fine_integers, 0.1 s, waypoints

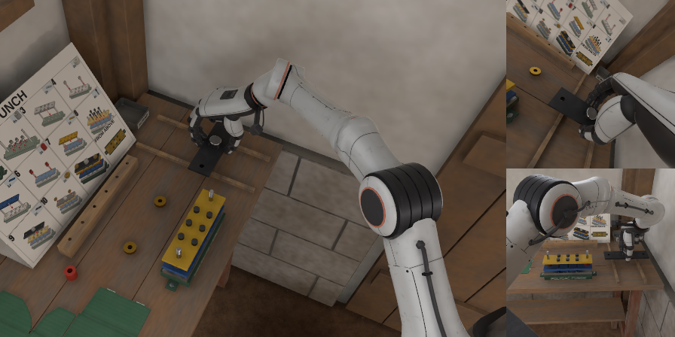R 130 -773 61, 2 -1 -100, 69 -72 2, 52, tips 22 29 176, 34 103 178, 9 103 177, -15 61 79, -31 59 72. Base. Camera 487 -39 997, -35 -52 -78, -90 42 12
12950,-77287,6054,29006,11611,167,5219,2157,2923,17639,3413,10260,17783,872,10286,17744,-1474,6127,7945,-3128,5931,7180,0,0,0

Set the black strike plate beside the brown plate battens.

12909,-77322,4308,29022,11558,139,3852,2348,5440,17079,3279,8936,17516,821,9068,17391,-1509,6173,7912,-3061,5924,7176,1,-2,0
